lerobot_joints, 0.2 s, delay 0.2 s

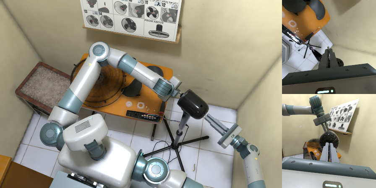R joints 88 100 -111 111 6 54 -116, 453 -402 991, 44 90 -3, 90 -44 1, 7. L joints 102 -3 -92 103 -109 80 -6, 550 -206 983, 46 -22 -86, 78 -37 50, 7. Torso joints 626. Base. Camera -102 -276 2259, 40 18 -90, 35 -94 -3
{"right_j1.pos": 88.0, "right_j2.pos": 99.9, "right_j3.pos": -111.2, "right_j4.pos": 110.7, "right_j5.pos": 6.0, "right_j6.pos": 53.9, "right_j7.pos": -116.5, "right_grip.pos": 5, "left_j1.pos": 102.3, "left_j2.pos": -2.9, "left_j3.pos": -91.8, "left_j4.pos": 103.1, "left_j5.pos": -109.0, "left_j6.pos": 80.4, "left_j7.pos": -5.8, "left_grip.pos": 6, "t1.pos": 626.3, "forward.pos": 0.0, "left.pos": 0.0, "turn_left.pos": 0.0}

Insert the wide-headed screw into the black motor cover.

{"right_j1.pos": 87.9, "right_j2.pos": 99.6, "right_j3.pos": -111.3, "right_j4.pos": 110.9, "right_j5.pos": 6.2, "right_j6.pos": 53.5, "right_j7.pos": -116.7, "right_grip.pos": 3, "left_j1.pos": 102.3, "left_j2.pos": -2.9, "left_j3.pos": -91.7, "left_j4.pos": 103.1, "left_j5.pos": -109.0, "left_j6.pos": 80.3, "left_j7.pos": -5.8, "left_grip.pos": 0, "t1.pos": 626.3, "forward.pos": 0.0, "left.pos": 0.1, "turn_left.pos": 0.0}
